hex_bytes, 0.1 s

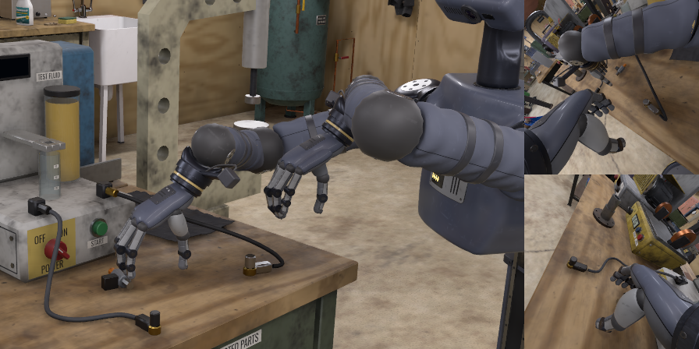R -148 559 1346, 0 100 1, -88 1 -47, 78, tips 15 0 124, 21 93 125, 4 93 125, -13 93 122, -28 95 107. L 84 471 1426, 0 100 0, 96 0 29, 59, tips 15 -10 124, 21 -83 126, 4 -84 125, -12 -84 122, -28 -87 109. Camera 623, 1 28 96, 100 -5 0

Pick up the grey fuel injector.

7D481C7FE800800800315800800800800800800800800800800800800800800800800800800800800800633800800800800800800800800800800800800800800800
